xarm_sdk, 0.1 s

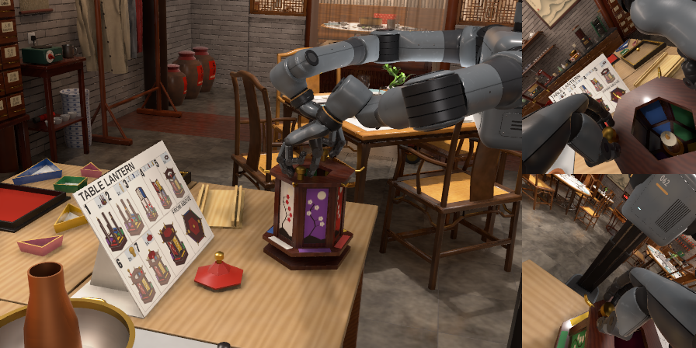R 494 -18 260, -1 0 -100, -100 5 1, 29, tips 17 24 124, 26 69 125, 6 70 124, -13 40 67. L 522 151 254, -1 0 -100, -100 -8 1, 29, tips 17 -24 123, 26 -70 125, 6 -70 124, -13 -41 67. Base. Camera 287 1460 712, 23 -91 -33, -97 -26 3
right.set_servo_cartesian([494.0, -17.6, 259.9, 179.6, 0.1, -92.6])
right.set_gripper_position(258)
right.move_thumb(17.0, 23.9, 123.9)
right.move_index(25.5, 69.3, 124.9)
right.move_middle(5.6, 69.8, 124.4)
right.move_ring(-13.1, 40.2, 66.6)
left.set_servo_cartesian([522.5, 151.1, 254.3, 179.5, 0.1, -85.7])
left.set_gripper_position(256)
left.move_thumb(16.9, -24.3, 123.4)
left.move_index(25.6, -69.6, 124.6)
left.move_middle(5.6, -69.8, 124.2)
left.move_ring(-13.1, -40.6, 66.6)
base.move(0.0, 0.0, 0.0)

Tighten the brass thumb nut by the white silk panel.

right.set_servo_cartesian([494.5, -17.4, 259.6, 179.6, 0.1, -94.1])
right.set_gripper_position(182)
right.move_thumb(17.0, 29.4, 123.9)
right.move_index(25.0, 64.3, 124.9)
right.move_middle(5.6, 65.8, 124.4)
right.move_ring(-13.2, 40.2, 66.5)
left.set_servo_cartesian([522.8, 151.2, 253.6, 179.5, 0.0, -87.7])
left.set_gripper_position(199)
left.move_thumb(16.9, -28.3, 123.4)
left.move_index(25.6, -65.6, 124.6)
left.move_middle(5.6, -66.3, 124.2)
left.move_ring(-13.2, -40.6, 66.7)
base.move(0.1, 0.0, 0.0)
